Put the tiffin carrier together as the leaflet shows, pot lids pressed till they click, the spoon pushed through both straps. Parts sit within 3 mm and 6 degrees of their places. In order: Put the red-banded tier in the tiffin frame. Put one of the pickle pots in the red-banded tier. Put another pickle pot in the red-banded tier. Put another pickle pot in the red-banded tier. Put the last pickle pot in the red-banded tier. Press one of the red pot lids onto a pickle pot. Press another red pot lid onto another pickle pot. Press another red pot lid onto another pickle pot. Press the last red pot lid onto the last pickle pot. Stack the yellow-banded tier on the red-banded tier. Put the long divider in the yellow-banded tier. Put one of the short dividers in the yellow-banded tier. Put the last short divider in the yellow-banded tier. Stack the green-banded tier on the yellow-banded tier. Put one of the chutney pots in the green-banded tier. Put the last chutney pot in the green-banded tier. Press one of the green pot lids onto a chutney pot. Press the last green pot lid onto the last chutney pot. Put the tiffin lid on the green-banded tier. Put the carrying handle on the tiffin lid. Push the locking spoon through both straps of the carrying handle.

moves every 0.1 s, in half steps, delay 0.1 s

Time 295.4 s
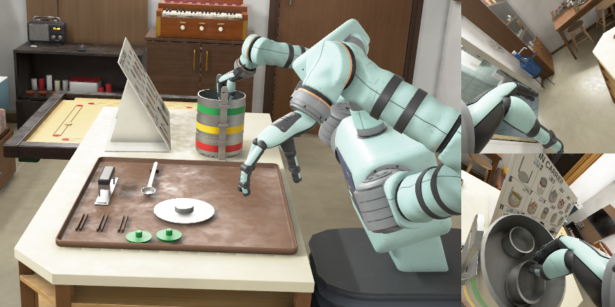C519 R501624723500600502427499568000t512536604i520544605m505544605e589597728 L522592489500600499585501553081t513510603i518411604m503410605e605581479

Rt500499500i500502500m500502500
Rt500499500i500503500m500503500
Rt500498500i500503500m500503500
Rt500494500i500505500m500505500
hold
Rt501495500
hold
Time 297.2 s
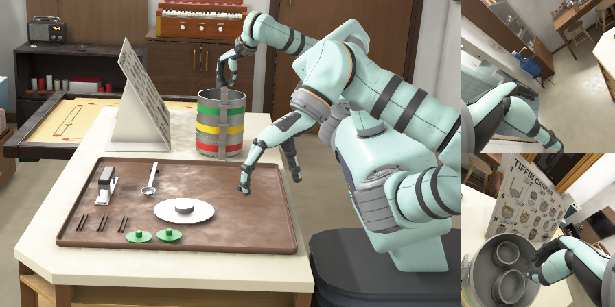C519 R501606722499600501426499567015t513526604i520553605m505553605e583595728 L522592489500600499585501553081t513510603i518411604m503410605e605581479

R500468427499470498500
R498486413499464498500
R499494408500464500500
R498496406500464500500
R497498405499464498500
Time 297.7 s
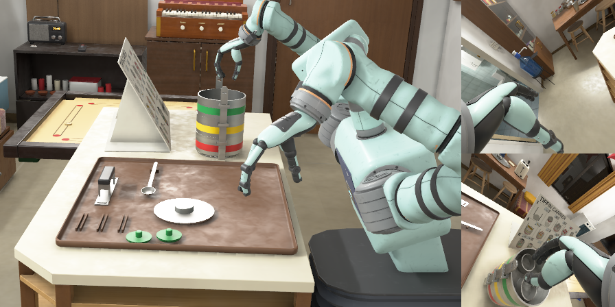C519 R502598702499600502411499545026t512520604i520558605m505559605e575593728 L522592489500600499585501553081t513510603i518411604m503410605e605581479

R498498403497464500500
R498498403497462500500
R498498403497462500500
R498498403497464500500e443486489
R497498405499464498500e441480483
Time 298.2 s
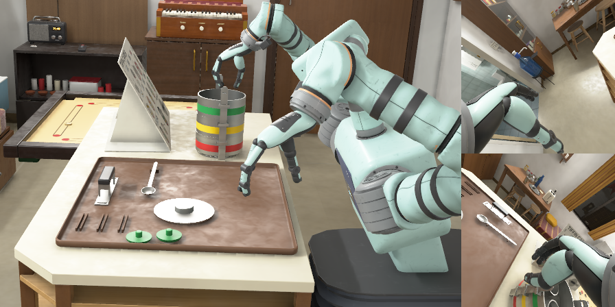C519 R503598675499600501401499511026t512520604i520558605m505559605e563591726 L522592489500600499585501553081t513510603i518411604m503410605e605581479

R495498403499462498500e433484478
R494502404497464500500e431490475
R488508406497466500500
R482512405497470500500
R477518404498478501500
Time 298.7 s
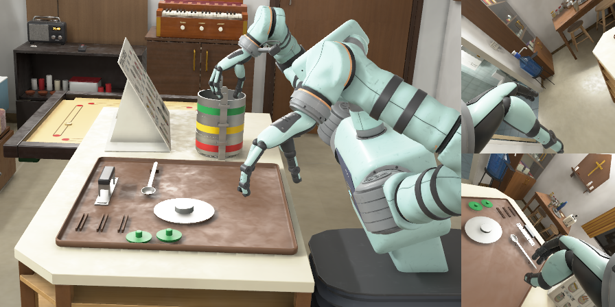C519 R502599649500600501402501478026t512520604i520558605m505559605e545587718 L521592489500600499585501553081t513510603i518411604m503410605e605581479

R469524404498484501500
R463528406497486500500
R462530407497486500500
R463530409497488502500
R461530410497488502500
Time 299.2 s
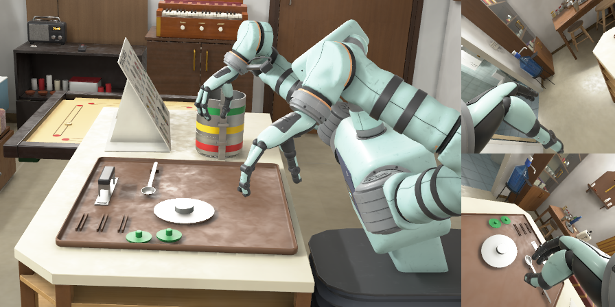C519 R495606623501600501407502462026t512520604i520558605m505559605e524586702 L521592489500600499585501553081t513510603i518411604m503410605e605581479

R461530410498486501500
R461532410498486501500
R461532410498486504500e445538421
R463532409498486504500e451542420
R463532409498486501500e459540417
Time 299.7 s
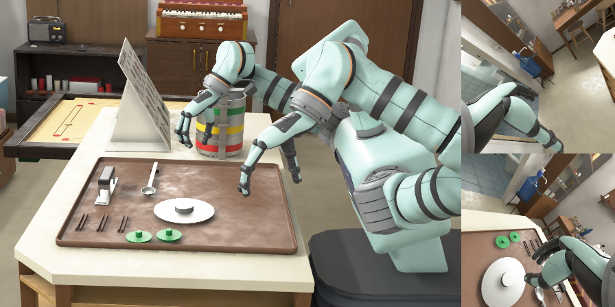C519 R486614597501600501413501451026t512520604i520558605m505559605e509591680 L522592489500600499585501553081t513510603i518411604m503410605e605581479

R461532410498486501500
R461536413497486502500
R468548427498488504500
R479568449
R488576472497496502500
